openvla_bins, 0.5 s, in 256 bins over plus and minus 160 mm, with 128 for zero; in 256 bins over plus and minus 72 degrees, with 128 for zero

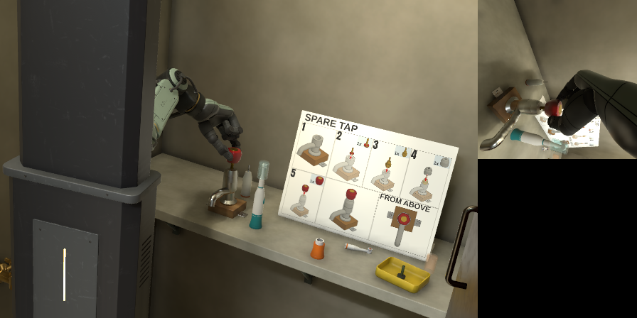R -18 -19 1666, 52 85 7, 40 -31 86, 21, tips 19 30 148, 20 86 149, 8 54 76, -13 52 67. Camera 758, 11 -93 -36

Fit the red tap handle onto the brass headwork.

125 147 135 128 128 128 14 128 128 128 128 128 128 128 128 128 128 128 128
